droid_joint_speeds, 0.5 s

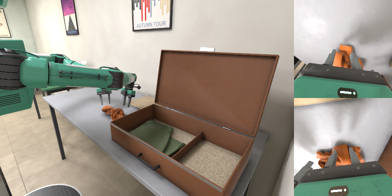R joints 77 9 -92 48 -87 89 36, 699 -65 880, -26 2 -97, 5 -100 -4, 41. L joints 81 28 -103 84 -86 66 111, 620 96 872, -8 -19 -98, 84 -54 4, 48. Torso joints 690. Base. Camera 29 -970 1345, 66 67 -35, 71 -71 -1

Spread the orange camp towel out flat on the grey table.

[-0.03, -0.03, 0.00, -0.05, 0.00, -0.02, 0.05, 0.63, -0.02, -0.01, -0.01, -0.01, -0.01, -0.03, 0.04, 0.57, 0.000, 0.000, 0.000, 0.000]
